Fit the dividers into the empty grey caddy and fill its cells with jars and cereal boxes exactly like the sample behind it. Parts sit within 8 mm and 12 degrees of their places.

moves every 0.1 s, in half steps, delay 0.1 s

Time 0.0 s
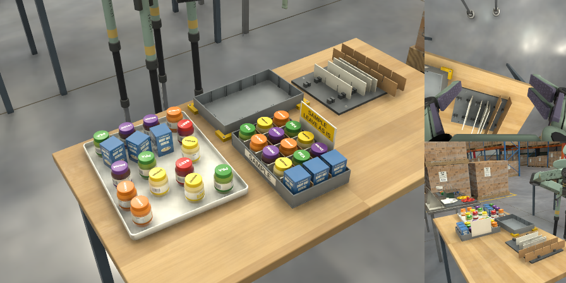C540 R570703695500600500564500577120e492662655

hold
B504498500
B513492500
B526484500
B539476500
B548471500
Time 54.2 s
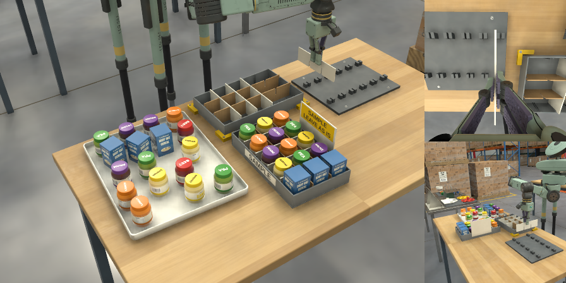C540 R579723625501600499415500447002e493666608

R387500472
R387500472
R391504473
R401508476
R425518481
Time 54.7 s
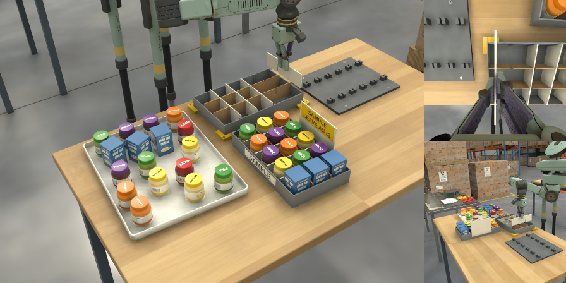C540 R551723618501600499415500447002e464668610

R450524488
R477520494
hold
hold
R500500500
R500502500
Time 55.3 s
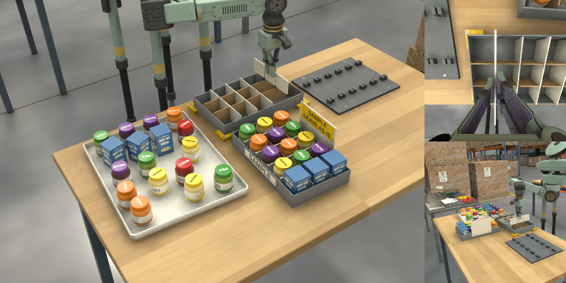C540 R542727616500600500415500447002e452672612

R500510500
R500520500
R501526498
R501530498
R500530500
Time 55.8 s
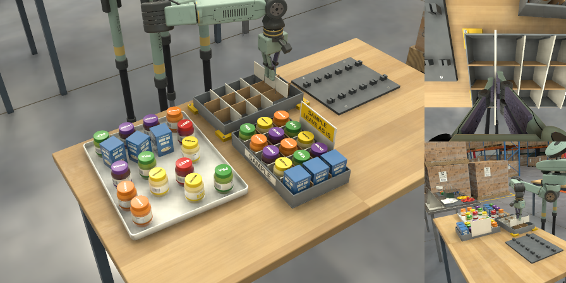C540 R542731615500600500415500447002e452673612

R500532500
R500530500
R500532500
R500530500
R500526500
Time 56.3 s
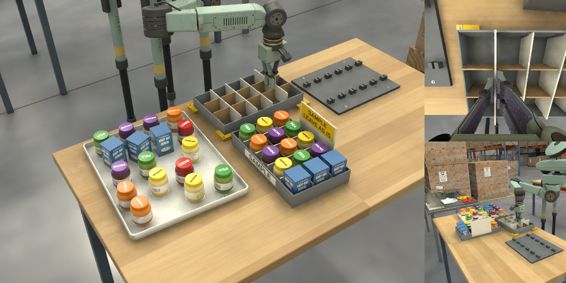C540 R543739615500600500415500447002e452676611

R500514500
hold
R500502500
hold
R500502500500500500510
R500502500500500500508
hold
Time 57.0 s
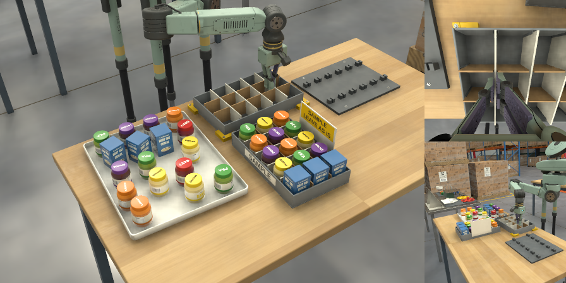C540 R543742615500600500415500447004e452678610

hold
R500496500
R500478500
R500456500
R500426500
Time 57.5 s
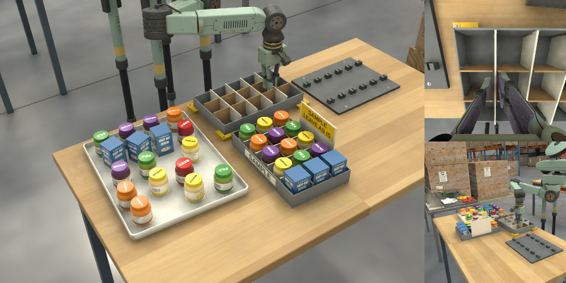C540 R543741615500600500415500447014e452677610

R500402500500500500540e502462512
R500390500500500500540e504458513
R500394500500500500540e506460513
R500414500500500500540
R500440500502500501537
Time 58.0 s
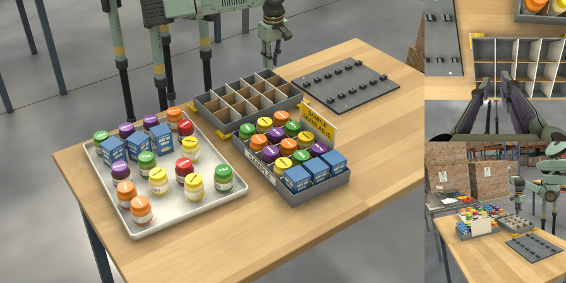C540 R542716615501600499415500447025e453668613

R500468500
R500488500
hold
hold
hold
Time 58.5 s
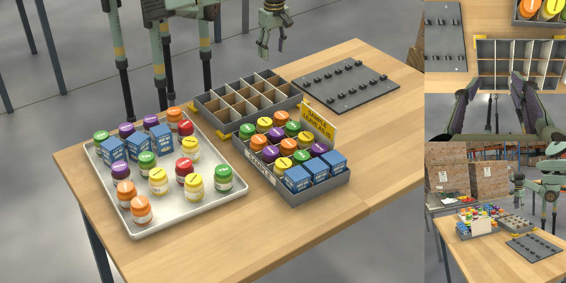C540 R542708615500600500415500447062e454664615

hold
B500499497
B501496490
B503492478
B504487466
B505482454
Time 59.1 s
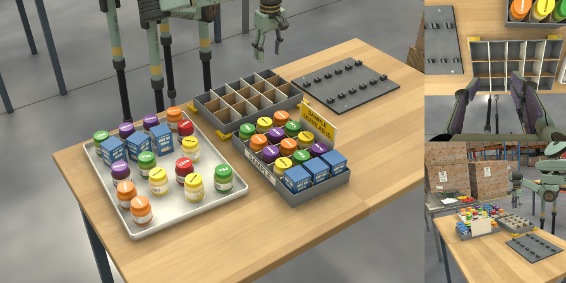C540 R539708612500600500414500450062e450664613

B506477444
B507474436
B507473431
B507470424
B507469421
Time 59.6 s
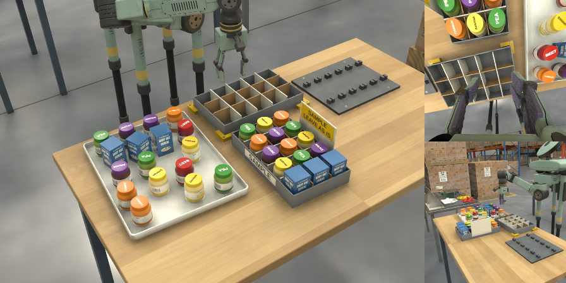C540 R504708581500600500404500470062e421664603

B507468418
B507469420
R502498501498500501500 B507469422
R500500500 B507471426
B507474433
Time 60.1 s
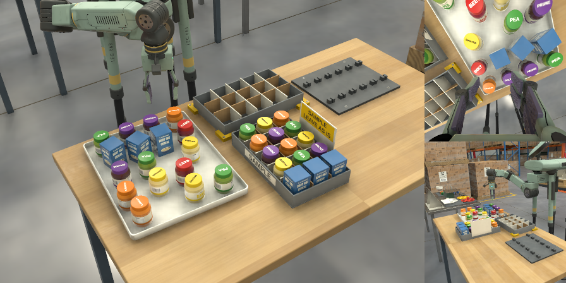C540 R451708555500600500400500499062e378664599

B506477440
B505480449
B504484458
B504488469
B502493482
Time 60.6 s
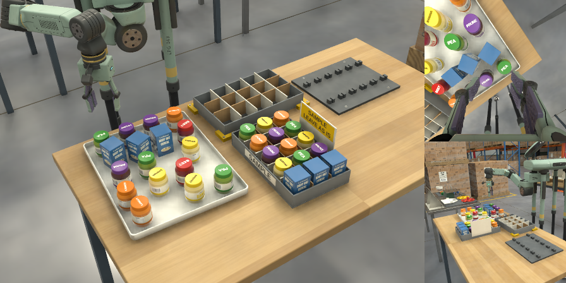C540 R413708546500600500402500517062e348664605

hold
hold
hold
hold
hold
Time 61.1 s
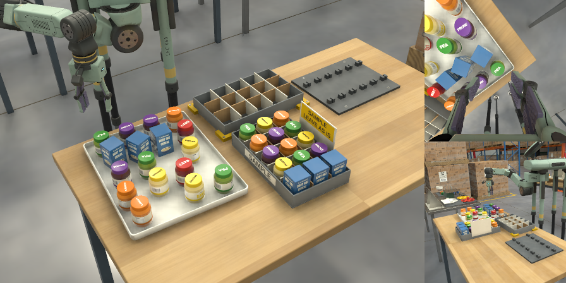C540 R409708546500600500402500519062e344664606

hold
R518510497500506500500
R537522491500514500504
R562536485500528500500e524506449
R580546482500540500500e533516429
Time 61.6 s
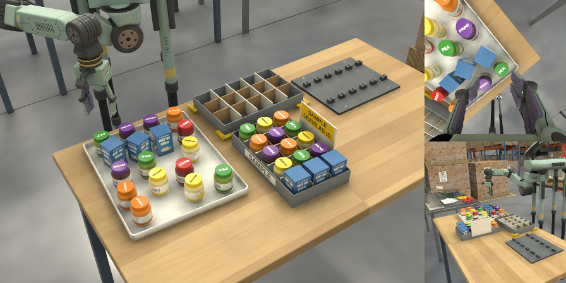C540 R414711545500600500403500526063e345663603

R592554480500546500500e543516422
R588552481500544500500e545526421
R573540484499534498500e539526436
R549528489499522498500e528514460
R525514494
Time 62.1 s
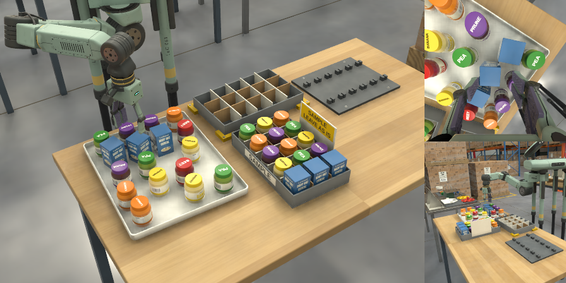C540 R434723540500600501418499557066e355668585

R510504497
hold
hold
R498512501
R500524500
R500536500
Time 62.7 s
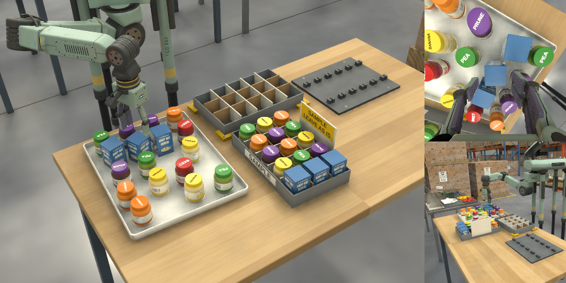C540 R437725540500600500419500559066e357669583

R500540500
R500538500
R500530500500500500483
R500518500
hold
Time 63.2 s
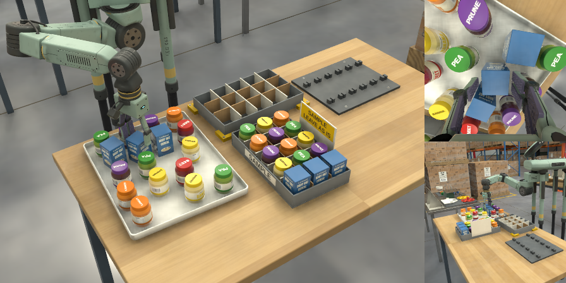C540 R437734540500600500419500559066e356673582

hold
hold
hold
hold
hold
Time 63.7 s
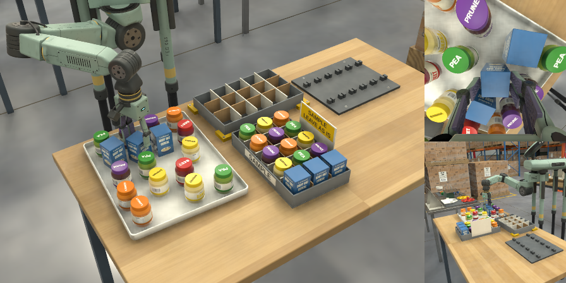C540 R437735540500600500419500559055e356673582

R500496500
R500480500500500500497
R500458500
R500428500
R502406501
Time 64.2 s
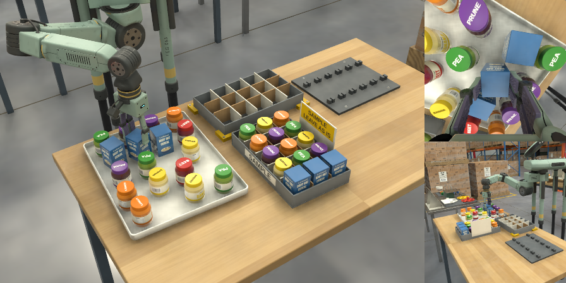C540 R437731540500600500419500559051e357671582

R509398510500498500500e515460508
R519408521500492500500
R536434543500486500500
R553462565500478500500
R566488580500470500500e527492479
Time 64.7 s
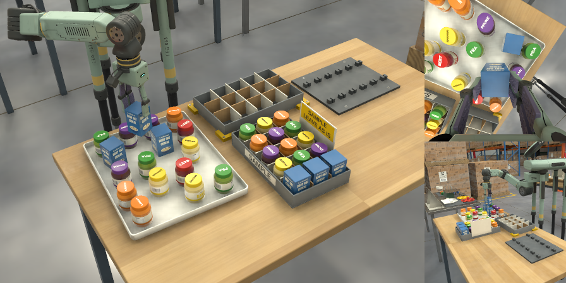C540 R440708544500600500417500555051e360662584

R572500585500460500500e534522454
R569508583500452500500e542532445
R572510585502444499500e551522447
R572508587502440501500e561504454
R571506587502436499500e566504455
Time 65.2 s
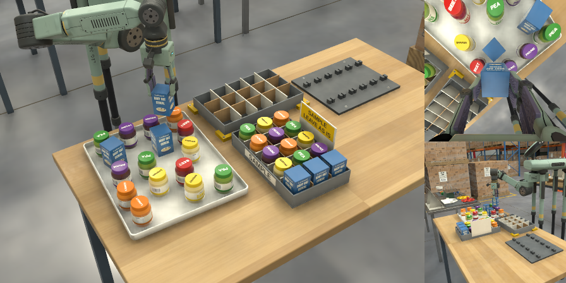C540 R458708565500600499402500521051e369664575

R571508587502436499500e576502456
R569508583502442499500e582498460
R571508583500448500500e591492464
R569510583500454500500
R563524577502464499500
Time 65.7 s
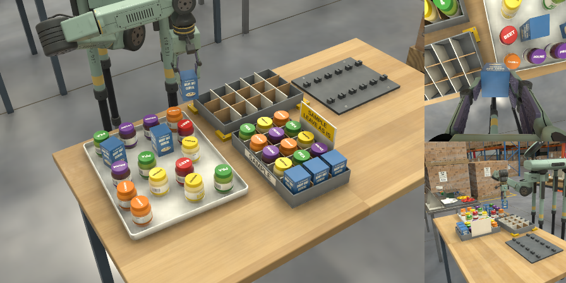C540 R476710587499600499405499469051e390663564

R553538565501472498500e591530468
R535546539501482498500e563548468
R518544519502490499500e533540477
R504526505502496499500
R501510502
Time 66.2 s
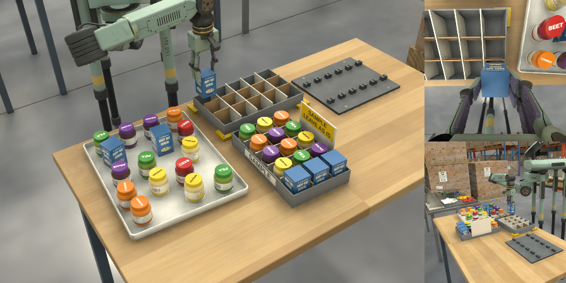C540 R487719601500600500414500448051e409668557

hold
hold
R499510498500498500500
R501522498
R501534498500498500500
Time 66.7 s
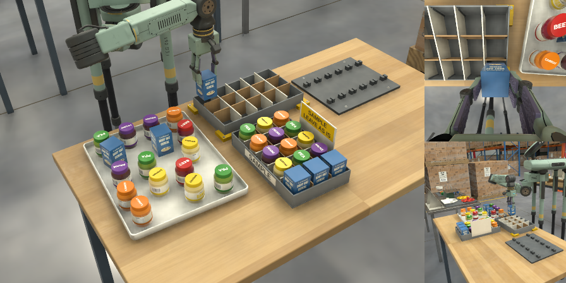C540 R487721601500600500415500447051e409669557

R502538499
R500540500
R500540500
R500538500
R500530500
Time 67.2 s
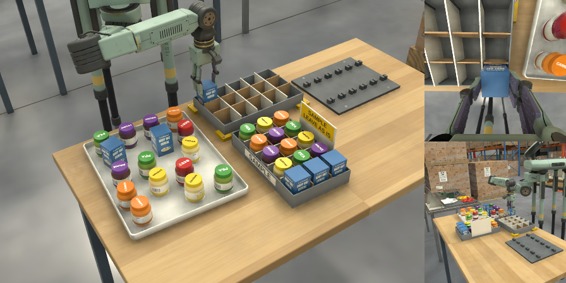C540 R487730601500600500415500447051e409673556

R500518500
hold
hold
hold
hold
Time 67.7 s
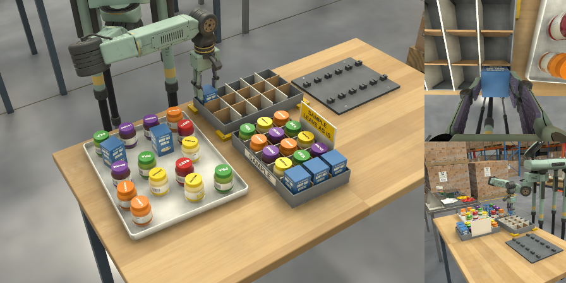C540 R487734601500600500415500447051e409674555

R500500500
hold
hold
hold
hold
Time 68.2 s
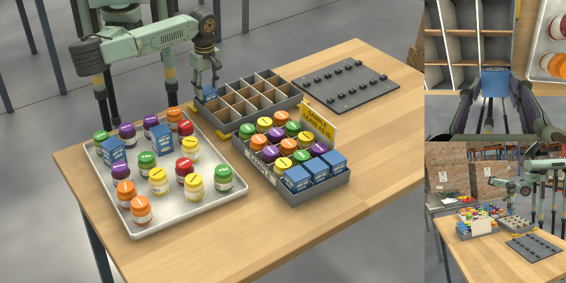C540 R487734601500600500415500447051e409674555

R500500500500500500506
hold
hold
hold
R500490500
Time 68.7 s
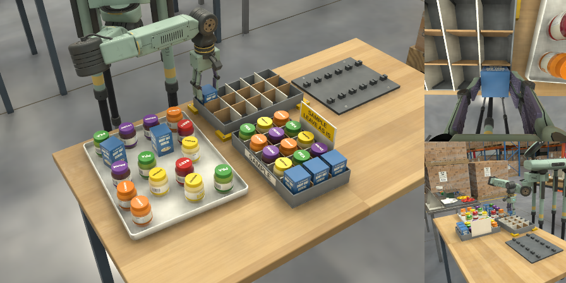C540 R487734601500600500415500447057e409674555

R500474500
R494454494
R480436483500498500500
R462440464
R443460444500496500500
